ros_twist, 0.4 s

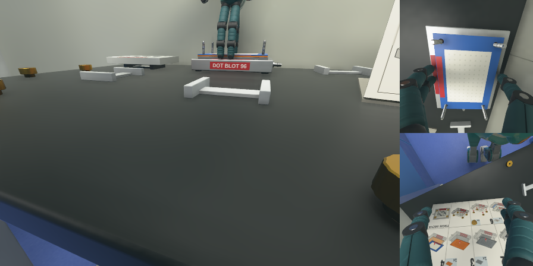R 330 -171 257, 0 0 -100, 0 100 0, 126, tips 0 -75 146, 12 74 147, -12 74 147. L 591 323 47, 3 0 -100, 93 38 2, 117, tips 0 68 146, 12 -66 147, -12 -66 147. Base. Head 40 25. Camera 156 59 51, 69 58 -42, 64 -77 0

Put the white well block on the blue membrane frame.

right_twist: {linear: {x: 0.000, y: 0.000, z: 0.000}, angular: {x: 0.00, y: 0.00, z: 0.00}}
right_gripper: {position: 0.126}
right_thumb: {thumb_x: 0.000, thumb_y: 0.000, thumb_z: 0.000}
right_index: {index_x: 0.000, index_y: 0.000, index_z: 0.000}
right_middle: {middle_x: 0.000, middle_y: 0.000, middle_z: 0.000}
left_twist: {linear: {x: 0.000, y: 0.000, z: 0.011}, angular: {x: 0.00, y: 0.00, z: 0.00}}
left_gripper: {position: 0.126}
left_thumb: {thumb_x: 0.000, thumb_y: 0.016, thumb_z: 0.000}
left_index: {index_x: 0.000, index_y: -0.014, index_z: 0.000}
left_middle: {middle_x: 0.000, middle_y: -0.017, middle_z: 0.000}
cmd_vel: {linear: {x: 0.000, y: 0.000}, angular: {z: 0.000}}
head: {pan: 0.00, tilt: 0.00}
